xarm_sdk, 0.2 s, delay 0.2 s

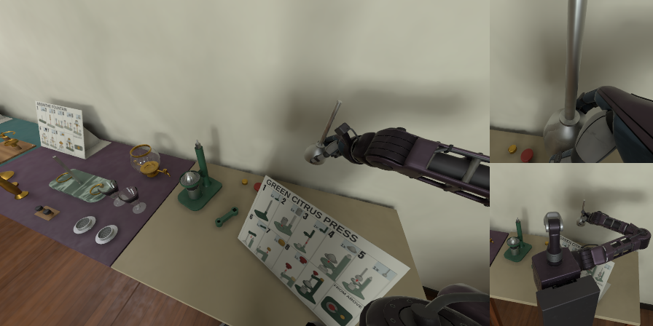R 463 -327 380, 45 45 -77, 71 -70 0, 56, tips 11 5 104, 20 73 105, 5 74 105, -9 36 47, -18 35 43. Base. Head -14 43. Camera 134 -23 707, 71 -18 -68, -25 -97 0
arm.set_servo_cartesian([462.8, -327.1, 379.8, 179.8, -39.5, 45.5])
arm.set_gripper_position(586)
arm.move_thumb(11.3, 5.3, 104.4)
arm.move_index(20.1, 72.8, 105.3)
arm.move_middle(5.0, 74.1, 105.3)
arm.move_ring(-8.7, 35.9, 46.9)
arm.move_little(-18.3, 35.3, 42.5)
base.move(0.0, 0.0, 0.0)
head.move(-14.3, 43.0)

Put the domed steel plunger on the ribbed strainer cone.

arm.set_servo_cartesian([461.9, -327.3, 380.7, 179.7, -39.5, 45.5])
arm.set_gripper_position(431)
arm.move_thumb(16.0, 48.0, 93.5)
arm.move_index(18.1, 49.4, 101.4)
arm.move_middle(4.7, 52.5, 100.9)
arm.move_ring(-8.8, 36.1, 46.8)
arm.move_little(-18.0, 35.3, 42.4)
base.move(25.7, 65.5, 5.8)
